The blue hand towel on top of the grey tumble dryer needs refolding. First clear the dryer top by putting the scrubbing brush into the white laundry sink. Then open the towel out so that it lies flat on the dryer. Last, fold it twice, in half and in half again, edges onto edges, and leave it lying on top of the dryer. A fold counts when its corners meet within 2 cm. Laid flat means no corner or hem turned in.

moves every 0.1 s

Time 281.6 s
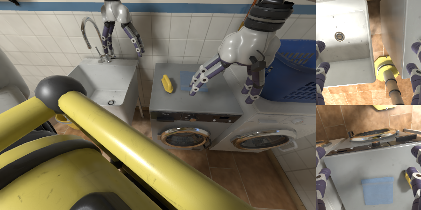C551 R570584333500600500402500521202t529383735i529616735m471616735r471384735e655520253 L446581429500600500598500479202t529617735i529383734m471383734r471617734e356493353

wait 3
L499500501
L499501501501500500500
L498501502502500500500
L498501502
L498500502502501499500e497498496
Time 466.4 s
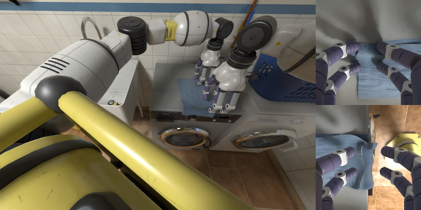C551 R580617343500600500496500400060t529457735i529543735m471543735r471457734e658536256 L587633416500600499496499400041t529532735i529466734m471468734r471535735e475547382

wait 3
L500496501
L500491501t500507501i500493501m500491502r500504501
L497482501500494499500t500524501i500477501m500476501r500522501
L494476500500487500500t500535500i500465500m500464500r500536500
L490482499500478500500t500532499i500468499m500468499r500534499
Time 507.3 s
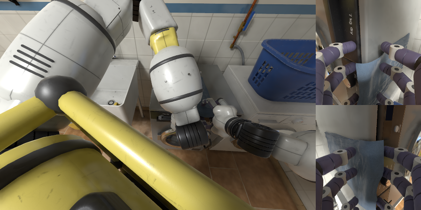C551 R581639343501564577499577436057t529459735i529542735m471542735r471458735e683574223 L534638347507564576506423564057t529541735i529459735m471458734r471542734e486509363

R500498498t500505500i500495500m500495500r500505500 L500498499t500495500i500505500m500504500r500496500
R500498498t500505500i500495500m500495500r500505500 L500498498t500495500i500505500m500504500r500496500
R500497499t500505500i500495500m500495500r500505500 L500497498t500495500i500499500m500504500r500496500
R500497499t500505500i500495500m500495500r500505500 L500497499t500495500m500504500r500496500
R500497498t500505500i500495500m500495500r500505500 L500497499t500495500i500497500m500504500r500496500
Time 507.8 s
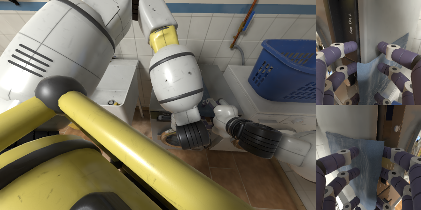C551 R581637342501564577499577436041t529468735i529535735m471534735r471466735e684573223 L535637346507564576506423564047t529533735i529460735m471464734r471536734e486508363

R500497498t500505500i500495500m500495500r500505500 L500498498t500495500m500504500r500496500
R500496498t500505500i500495500m500495500r500505500 L500497498t500495500m500504500r500496500
R500497498t500505500i500495500m500495500r500505500 L500497499t500495500m500504500r500496500
R500497499t500505500i500495500m500495500r500505500 L500497499t500495500m500504500r500496500
R499498499t500505500i500495500m500495500r500505500 L500498498t500495500m500504500r500496500
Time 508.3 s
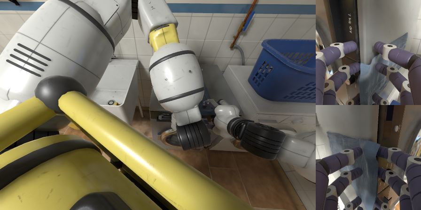C551 R581636341501564577499577436027t529475735i529528735m471527735r471473735e684572222 L534636345507564576506424564039t529525735i529460735m471469734r471531734e485508362

R499499498t500505500i500499500m500495500r500505500 Lt500495500m500504500r500496500
Rt500505500m500495500r500505500 L500500499t500495500m500504500r500496500
R500500499t500505500m500495500r500505500 L500500499t500495500m500499500r500496500
R500500499t500505500m500495500r500505500 L500500498t500495500r500496500
R500500498t500506500m500495500r500505500 Lt500495500r500496500
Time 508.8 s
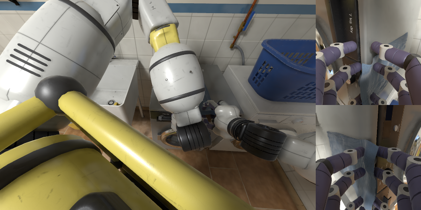C551 R581636341501564577499577436020t529482735i529528735m471520735r471480735e684572222 L534635344507564576506423564031t529517735i529460735m471471734r471525734e486508362

R500500498t500506500m500495500r500505500 L500500498t500495500r500496500
R500500498t500507499m500495500r500505500 Lt500495500r500496500
Rt500502499m500494500r500505500 L500499498t500495500r500496500
R500500498m500494500r500505500 Lt500495500r500496500
R500500498m500494500r500506500 L500500499t500495500r500496500
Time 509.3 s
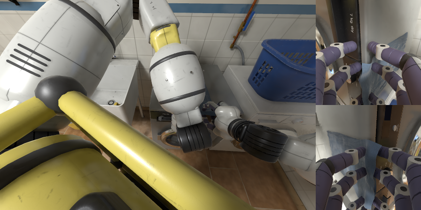C551 R581636340501564577499577436021t529484736i529530736m471515736r471485736e684573221 L534635343507564576506423564024t529509735i529460735m471470734r471519734e486507362

Rm500492499r500507499 L500500499t500495500r500496500
R500500499m500496498r500503498 L500500499r500496500
Rt500511496i500484495m500483493r500516493 L500500499r500496500
Rt500520491i500471489m500470485r500529486 Lr500495500
Rt500527487i500462483m500461479r500539480 Lt500498499i500503499m500503499r500497499
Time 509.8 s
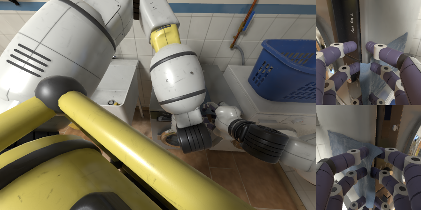C551 R581635339501564577499577436002t529491733i529519732m471512735r471486735e685573221 L534635343507564576506423564019t529505735i529460735m471469735r471516735e487508361

Rr500540479 Lt500490496i500515496m500515496r500486494
Ri500472487 Lt500501500i500505500m500505500r500493499
Lt500503501i500503501m500499500r500499500
Li500500502
Li500503501r500499499
